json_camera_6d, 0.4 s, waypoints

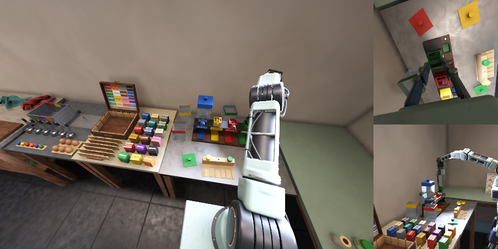R 447 -57 853, 0 68 74, -15 73 -67, 39. Base. Camera 832, 0 -68 -74
{"arm": {"position": [0.447, -0.057, 0.853], "rotation": [0.989, 0.106, -0.104, -0.148, 0.728, -0.670], "gripper": 0.039}, "base": [0.000, 0.000, 0.000]}

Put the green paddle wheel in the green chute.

{"arm": {"position": [0.448, -0.050, 0.860], "rotation": [0.989, 0.106, -0.104, -0.148, 0.728, -0.670], "gripper": 0.032}, "base": [0.000, 0.000, 0.000]}
